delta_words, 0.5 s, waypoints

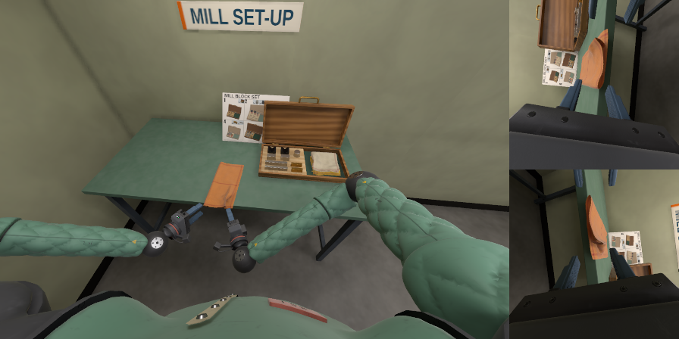R -111 713 368, -36 17 92, -6 -98 16, 56. L -248 694 385, 55 25 80, -14 97 -20, 44. Base. Head 3 47. Camera 1585, 0 74 68, 100 0 0

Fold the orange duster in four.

L right 11 up 45 away 29 tipnear 14 ccw 1 tipleft 9 close 25 B500500500 E501499
